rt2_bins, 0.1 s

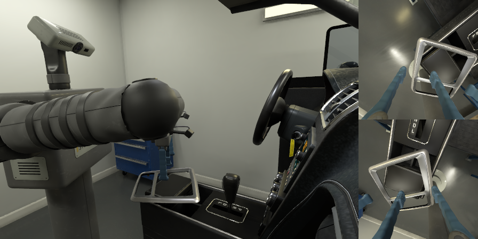R 344 73 992, -4 15 -99, 2 -99 -15, 77. L 327 284 992, 3 -4 -100, 24 -97 5, 69. Camera 485 -606 1312, -12 98 -19, 99 11 -4

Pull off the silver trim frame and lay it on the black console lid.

0 129 130 131 130 126 127 96 130 129 131 128 126 128 113
